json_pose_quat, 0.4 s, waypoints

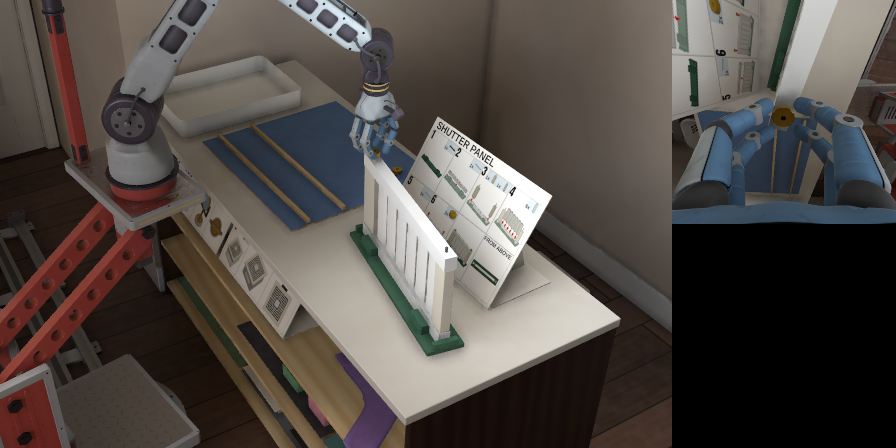R 661 -363 277, 0 0 -100, -100 0 0, 21, tips 18 -19 147, 18 19 147, -18 19 147, -18 -19 146. Base. Camera -585 -1760 1404, 51 63 -58, 78 -63 0
{"arm": {"position": [0.661, -0.363, 0.277], "rotation": [0.001, 0.707, -0.708, -0.002], "gripper": 0.021, "thumb": [0.018, -0.019, 0.147], "index": [0.018, 0.019, 0.147], "middle": [-0.018, 0.019, 0.147], "ring": [-0.018, -0.019, 0.146]}, "base": [0.000, 0.000, 0.000]}

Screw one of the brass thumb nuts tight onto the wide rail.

{"arm": {"position": [0.661, -0.363, 0.284], "rotation": [-0.001, 0.951, -0.309, -0.001], "thumb": [0.018, -0.018, 0.147], "index": [0.018, 0.018, 0.146], "middle": [-0.018, 0.018, 0.147], "ring": [-0.018, -0.019, 0.147]}}
